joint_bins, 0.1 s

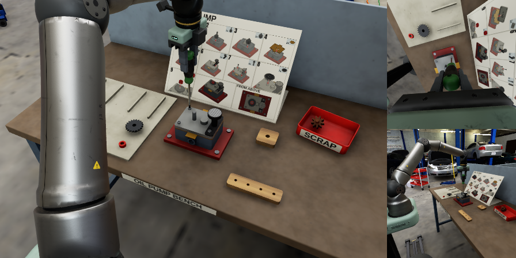R joints -34 42 -37 74 25 72 96, 637 128 241, 0 1 -100, 99 -17 0, 33. Torso joints 586. Camera -47 -217 741, 64 31 -70, 43 -90 -1

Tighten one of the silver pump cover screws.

126 129 124 128 131 130 149 2 128
